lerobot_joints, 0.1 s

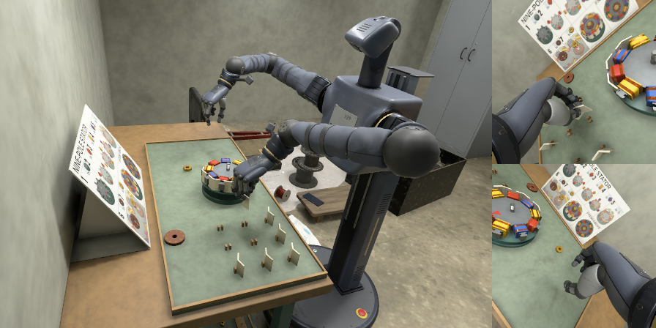R joints 122 77 -111 121 -93 60 -156, 480 -289 176, 0 0 -100, 92 39 0, 20, tips 15 22 124, 15 72 126, 6 44 74, -10 40 66, -21 39 59. L joints 113 42 -114 125 60 -67 87, 500 125 116, 2 0 -100, -100 7 -2, 0, tips 15 -41 124, 23 -53 125, 6 -52 125, -10 -40 60, -21 -40 54. Torso joints 619. Base. Camera 795 808 628, -34 -81 -48, -93 34 9
{"right_j1.pos": 121.6, "right_j2.pos": 77.1, "right_j3.pos": -111.4, "right_j4.pos": 121.4, "right_j5.pos": -93.2, "right_j6.pos": 59.9, "right_j7.pos": -156.2, "right_grip.pos": 21, "right_thumb_x.pos": 14.8, "right_thumb_y.pos": 22.4, "right_thumb_z.pos": 124.1, "right_index_x.pos": 14.9, "right_index_y.pos": 71.8, "right_index_z.pos": 125.7, "right_middle_x.pos": 6.3, "right_middle_y.pos": 43.5, "right_middle_z.pos": 74.0, "right_ring_x.pos": -10.2, "right_ring_y.pos": 40.2, "right_ring_z.pos": 65.7, "right_little_x.pos": -21.4, "right_little_y.pos": 39.0, "right_little_z.pos": 59.3, "left_j1.pos": 112.9, "left_j2.pos": 42.3, "left_j3.pos": -114.1, "left_j4.pos": 124.6, "left_j5.pos": 59.7, "left_j6.pos": -67.3, "left_j7.pos": 87.0, "left_grip.pos": 0, "left_thumb_x.pos": 15.1, "left_thumb_y.pos": -41.4, "left_thumb_z.pos": 123.9, "left_index_x.pos": 23.3, "left_index_y.pos": -53.3, "left_index_z.pos": 124.8, "left_middle_x.pos": 6.4, "left_middle_y.pos": -52.5, "left_middle_z.pos": 125.0, "left_ring_x.pos": -9.7, "left_ring_y.pos": -39.8, "left_ring_z.pos": 59.8, "left_little_x.pos": -21.2, "left_little_y.pos": -39.9, "left_little_z.pos": 54.3, "t1.pos": 619.2, "forward.pos": 0.0, "left.pos": 0.0, "turn_left.pos": 0.0}

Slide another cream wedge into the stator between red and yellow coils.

{"right_j1.pos": 121.7, "right_j2.pos": 77.1, "right_j3.pos": -111.3, "right_j4.pos": 121.3, "right_j5.pos": -93.1, "right_j6.pos": 60.0, "right_j7.pos": -156.3, "right_grip.pos": 20, "right_thumb_x.pos": 14.6, "right_thumb_y.pos": 22.5, "right_thumb_z.pos": 124.1, "right_index_x.pos": 14.7, "right_index_y.pos": 71.8, "right_index_z.pos": 125.7, "right_middle_x.pos": 6.0, "right_middle_y.pos": 43.1, "right_middle_z.pos": 74.3, "right_ring_x.pos": -10.3, "right_ring_y.pos": 40.3, "right_ring_z.pos": 65.3, "right_little_x.pos": -20.7, "right_little_y.pos": 38.9, "right_little_z.pos": 58.8, "left_j1.pos": 115.7, "left_j2.pos": 37.3, "left_j3.pos": -111.3, "left_j4.pos": 121.5, "left_j5.pos": 63.1, "left_j6.pos": -64.7, "left_j7.pos": 82.2, "left_grip.pos": 0, "left_thumb_x.pos": 16.9, "left_thumb_y.pos": -53.7, "left_thumb_z.pos": 119.2, "left_index_x.pos": 21.7, "left_index_y.pos": -46.7, "left_index_z.pos": 122.1, "left_middle_x.pos": 5.8, "left_middle_y.pos": -45.9, "left_middle_z.pos": 121.9, "left_ring_x.pos": -9.7, "left_ring_y.pos": -40.8, "left_ring_z.pos": 56.8, "left_little_x.pos": -21.2, "left_little_y.pos": -40.9, "left_little_z.pos": 52.3, "t1.pos": 618.0, "forward.pos": 0.0, "left.pos": 0.0, "turn_left.pos": 0.0}
